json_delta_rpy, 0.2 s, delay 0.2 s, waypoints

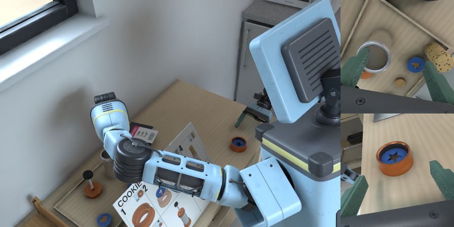R 481 -69 42, -36 84 -40, 92 40 0, 92. L 549 495 176, 1 -2 -100, -65 -76 1, 80. Base. Camera -350 642 1130, 68 -28 -68, -43 -90 -5

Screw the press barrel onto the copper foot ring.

{"right": {"position": {"x": -0.3, "y": 0.2, "z": -0.8}, "rotation": {"roll": 0.0, "pitch": 0.1, "yaw": 0.0}, "grip": 0.83}, "left": {"position": {"x": 2.1, "y": 44.3, "z": 3.8}, "rotation": {"roll": 1.0, "pitch": 0.3, "yaw": 18.0}}, "base": {"forward": -0.4, "left": -0.2, "turn_left": 0.0}}
